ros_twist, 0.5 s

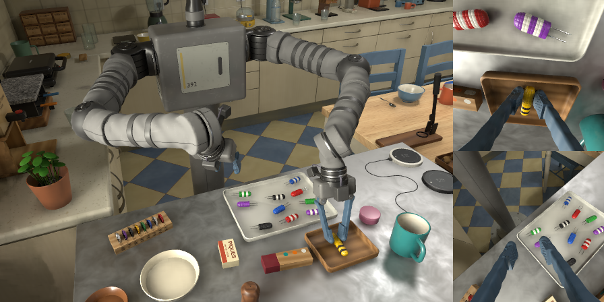R 502 -54 184, -50 37 -78, 56 83 3, 40. L 694 183 22, 34 -4 -94, 9 100 -1, 19. Camera 1199 -258 710, -80 24 -55, 31 95 -4

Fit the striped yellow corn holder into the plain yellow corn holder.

right_twist: {linear: {x: 0.000, y: 0.000, z: 0.000}, angular: {x: 0.00, y: 0.00, z: 0.00}}
right_gripper: {position: 0.040}
left_twist: {linear: {x: -0.001, y: 0.000, z: 0.034}, angular: {x: 0.00, y: 0.00, z: 0.00}}
left_gripper: {position: 0.034}
